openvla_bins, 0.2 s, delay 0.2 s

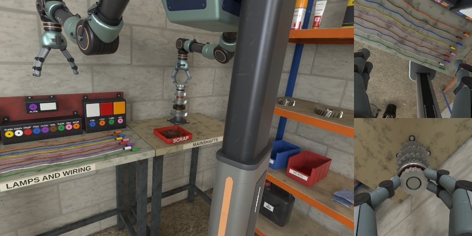R 24 -213 1349, -6 95 29, -97 -13 22, 36, tips 0 -27 145, 12 24 146, -12 27 146. L -470 -182 847, -6 95 30, 60 -20 77, 126, tips 0 75 145, 12 -74 147, -12 -74 147. Base. Camera 449, 6 -95 -30

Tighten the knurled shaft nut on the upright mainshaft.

128 128 128 129 130 129 40 128 128 128 128 129 129 128 128 128 128 128 128 128 128 128 255 128 128 128 128 128 128 128 128 128 128 128 128
